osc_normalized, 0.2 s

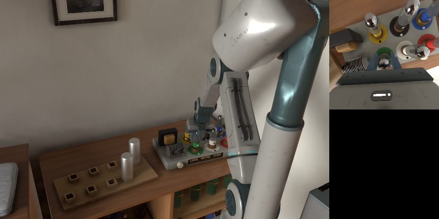R 610 -231 106, 32 -14 -94, -36 -93 1, 35. Base. Camera -322 501 921, 74 -44 -50, -50 -87 3

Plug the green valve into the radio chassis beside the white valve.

[-0.003, -0.001, -0.056, 0.000, 0.000, 0.000, 0.55, 0.000, 0.000, 0.000]
